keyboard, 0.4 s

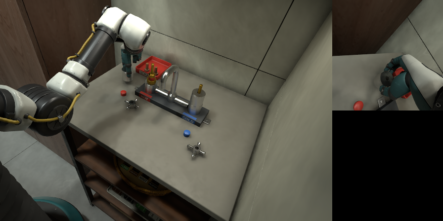R -97 444 655, 0 100 0, -24 0 97, 37, tips 15 20 124, 24 72 125, 6 71 125, -10 40 60, -21 40 55. Base. Camera 500, 8 70 71, 99 -11 0

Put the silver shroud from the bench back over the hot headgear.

> d31 r74 s21 x15 thumb 0 5 -1 index 0 -3 0 middle 0 -2 -1 ring 0 0 -1 little -1 1 -3
